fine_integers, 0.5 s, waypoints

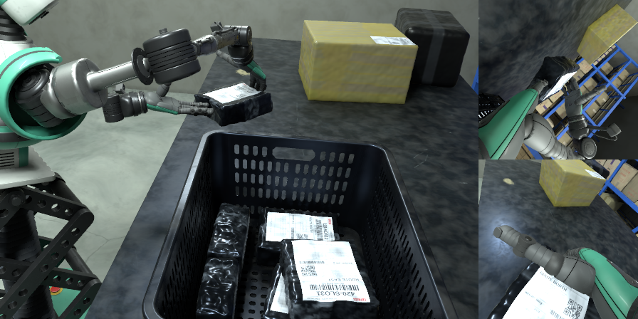R 617 -187 223, -15 23 -96, 99 7 -14, 58, tips 123 23 43, 20 97 125, 5 95 125, -13 95 121, -28 84 108. L 454 -176 294, 67 -30 68, -66 18 73, 96, tips 15 12 123, 24 -145 95, 0 -156 98, -17 -147 95, -35 -118 92. Camera -220 -1194 747, 56 66 -50, 78 -62 4
61742,-18738,22264,-19774,-20766,-891,5825,12302,2264,4285,2023,9658,12454,452,9519,12508,-1264,9518,12127,-2792,8418,10838,45374,-17562,29438,7635,4303,11815,9600,1515,1230,12288,2376,-14475,9517,-1,-15622,9822,-1746,-14659,9523,-3463,-11780,9184

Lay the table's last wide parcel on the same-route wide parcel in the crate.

59417,-27852,29528,-21554,-18802,-475,4368,12321,2259,4293,2115,9026,12534,427,8990,12563,-1274,8980,12167,-2732,7635,10974,44227,-23964,37035,7044,3364,10731,9600,1511,1199,12309,2676,-14428,9606,480,-15430,10111,-1813,-14463,9728,-3524,-11829,9130
